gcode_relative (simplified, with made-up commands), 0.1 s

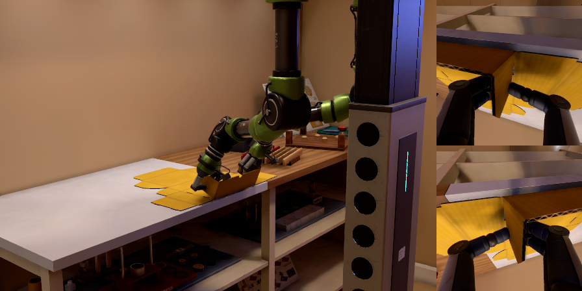R 457 -117 28, 43 25 -87, -10 97 23, 0, tips 0 -6 126, 12 7 129, -12 7 131. L 461 101 27, 42 -26 -87, 13 96 -23, 0, tips 0 5 125, 12 -8 129, -12 -8 131. Base. Camera -718 1454 563, 62 -75 -21, -77 -63 -1

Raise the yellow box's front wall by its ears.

T1 G91 G1 X-10.9 Y0.1 Z1.5 A0.1 B-0.7 C0.0 S0.0
T2 G91 G1 X-10.4 Y0.1 Z1.6 A-0.1 B-0.7 C0.0 S0.5
